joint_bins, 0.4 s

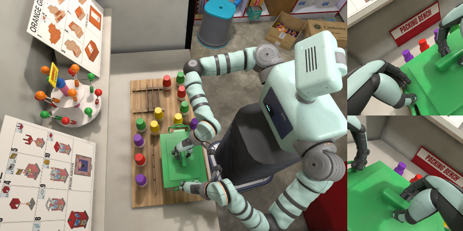R joints 84 31 -69 106 76 -105 137, 499 41 160, 4 24 -97, 99 -14 0, 26, tips 13 20 105, 18 59 105, 3 59 105. L joints 39 35 -12 118 81 -111 76, 507 157 167, -4 -29 -96, -99 15 -1, 21, tips 12 -22 104, 18 -56 106, 4 -56 105. Torso joints 237. Base. Camera 617 286 1109, -12 -42 -90, -97 25 1

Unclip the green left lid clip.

128 128 128 128 128 128 128 43 128 134 128 128 124 128 128 124 128 128 128 128 128 128 128 128 67 128 128 128 128 128 128 128 128 128 128 128 128 128
